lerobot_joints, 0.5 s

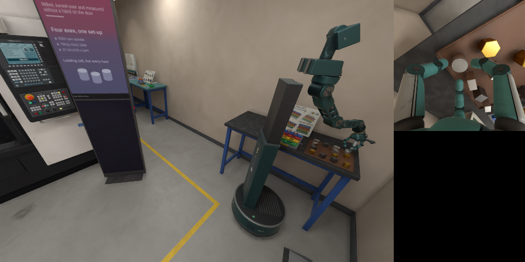R joints -23 41 48 -18 -53 -151, 622 197 72, 0 0 -100, -100 1 0, 53, tips 0 -35 153, 30 17 153, -30 17 153. Torso joints 824. Base. Camera -508 -1096 775, -17 85 -50, 97 22 4
{"j1.pos": -22.7, "j2.pos": 40.6, "j3.pos": 48.5, "j4.pos": -18.3, "j5.pos": -52.7, "j6.pos": -150.6, "grip.pos": 36, "thumb_x.pos": 0.0, "thumb_y.pos": -34.7, "thumb_z.pos": 152.8, "index_x.pos": 29.9, "index_y.pos": 17.3, "index_z.pos": 152.9, "middle_x.pos": -29.9, "middle_y.pos": 17.2, "middle_z.pos": 152.9, "t1.pos": 824.3, "forward.pos": 0.0, "left.pos": 0.0, "turn_left.pos": 0.0}

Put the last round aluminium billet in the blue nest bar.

{"j1.pos": -22.7, "j2.pos": 40.7, "j3.pos": 46.6, "j4.pos": -18.9, "j5.pos": -50.9, "j6.pos": -149.8, "grip.pos": 35, "thumb_x.pos": 0.0, "thumb_y.pos": -34.7, "thumb_z.pos": 152.7, "index_x.pos": 29.6, "index_y.pos": 17.5, "index_z.pos": 153.0, "middle_x.pos": -30.1, "middle_y.pos": 16.8, "middle_z.pos": 152.9, "t1.pos": 824.3, "forward.pos": 0.2, "left.pos": 0.0, "turn_left.pos": 0.0}
